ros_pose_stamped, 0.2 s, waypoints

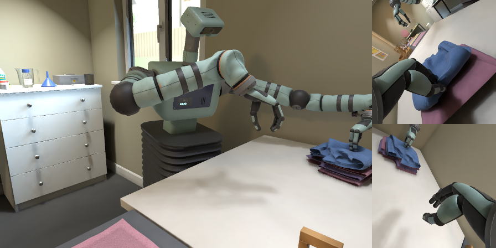R 577 -14 202, 6 7 -100, 64 76 9, 24, tips 13 21 104, 18 58 105, 3 58 105. L 579 441 72, 1 -12 -99, -9 99 -12, 2, tips 19 -27 105, 18 -43 106, 3 -39 105. Base. Camera 1054 -507 366, -87 44 -23, 45 89 1
right_pose: {position: {x: 0.5768, y: -0.0143, z: 0.2019}, orientation: {x: 0.340, y: 0.939, z: 0.042, w: 0.015}}
right_gripper: {position: 0.0244}
right_thumb: {thumb_x: 0.0128, thumb_y: 0.0209, thumb_z: 0.1043}
right_index: {index_x: 0.0177, index_y: 0.0579, index_z: 0.1052}
right_middle: {middle_x: 0.0033, middle_y: 0.0580, middle_z: 0.1051}
left_pose: {position: {x: 0.5787, y: 0.4412, z: 0.0718}, orientation: {x: -0.044, y: 0.997, z: -0.060, w: 0.003}}
left_gripper: {position: 0.0019}
left_thumb: {thumb_x: 0.0189, thumb_y: -0.0269, thumb_z: 0.1054}
left_index: {index_x: 0.0180, index_y: -0.0432, index_z: 0.1058}
left_middle: {middle_x: 0.0035, middle_y: -0.0395, middle_z: 0.1048}
base: {forward: 0.0000, left: 0.0000, turn_left: 0.000}

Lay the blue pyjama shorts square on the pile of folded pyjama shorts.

right_pose: {position: {x: 0.5771, y: -0.0135, z: 0.2018}, orientation: {x: 0.341, y: 0.939, z: 0.042, w: 0.015}}
right_gripper: {position: 0.0245}
right_thumb: {thumb_x: 0.0127, thumb_y: 0.0205, thumb_z: 0.1042}
right_index: {index_x: 0.0177, index_y: 0.0578, index_z: 0.1052}
right_middle: {middle_x: 0.0031, middle_y: 0.0584, middle_z: 0.1054}
left_pose: {position: {x: 0.5776, y: 0.4479, z: 0.0735}, orientation: {x: -0.044, y: 0.998, z: -0.045, w: 0.001}}
left_gripper: {position: 0.0000}
left_thumb: {thumb_x: 0.0170, thumb_y: -0.0608, thumb_z: 0.0891}
left_index: {index_x: 0.0149, index_y: -0.0204, index_z: 0.0939}
left_middle: {middle_x: 0.0043, middle_y: -0.0309, middle_z: 0.0997}
